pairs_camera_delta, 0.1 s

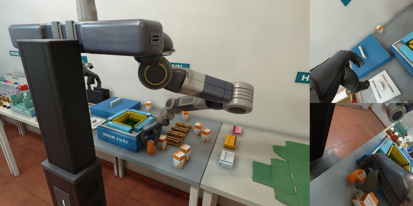R -21 204 922, 1 93 37, -99 -6 16, 31, tips 15 24 124, 24 70 125, 7 70 125, -10 42 57, -22 41 52. L -390 -90 1162, 1 93 36, -47 32 -82, 48, tips 15 -15 124, 23 -78 125, 6 -78 125, -10 -40 66, -21 -39 60. Base. Camera 589, 0 -93 -36

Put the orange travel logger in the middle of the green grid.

R: position x=+0 y=-4 z=-2 grip=-15 thumb thumb_x=+1 thumb_y=+13 thumb_z=-3 index index_x=-1 index_y=-8 index_z=-2 middle middle_x=+0 middle_y=-6 middle_z=-2 ring ring_x=+0 ring_y=+1 ring_z=-1 little little_x=+0 little_y=+1 little_z=-1 | L: position x=+0 y=+0 z=+0 grip=+1 thumb thumb_x=+0 thumb_y=+1 thumb_z=+0 index index_x=+0 index_y=+0 index_z=+0 middle middle_x=+1 middle_y=+0 middle_z=+0 ring ring_x=+0 ring_y=+0 ring_z=+0 little little_x=+1 little_y=+0 little_z=+0 | base forward=+0 left=+0 turn_left=+0.0
